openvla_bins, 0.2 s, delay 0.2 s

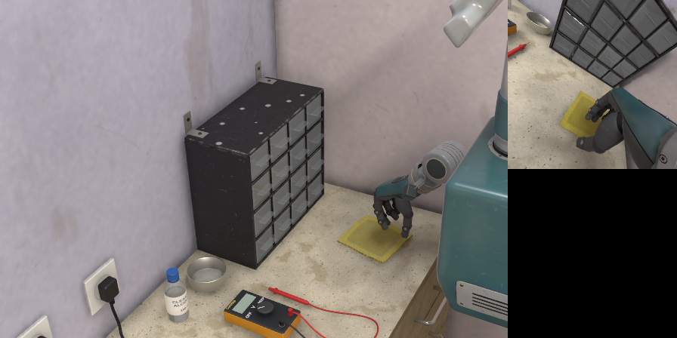R 299 122 1570, 4 84 54, -76 -33 57, 35, tips 19 6 125, 21 54 125, 4 59 126, -11 47 114, -24 51 109. Camera 1025, -5 -85 -53

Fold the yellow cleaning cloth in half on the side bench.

131 142 142 128 128 128 88 128 128 128 128 128 128 128 128 128 129 123 122 130 124 124
